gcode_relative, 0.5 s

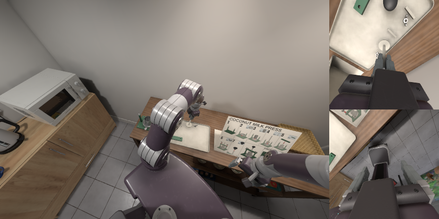R 321 -139 264, 0 0 -100, 0 -100 0, 94. L 490 271 133, -1 0 -100, 47 88 -1, 11. Base. Head 47 52. Camera -6 56 876, 42 45 -79, 73 -68 0

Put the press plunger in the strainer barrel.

T2 G91 G1 X-15.1 Y29.3 Z56.2 A0.0 B0.0 C0.0 S0.0
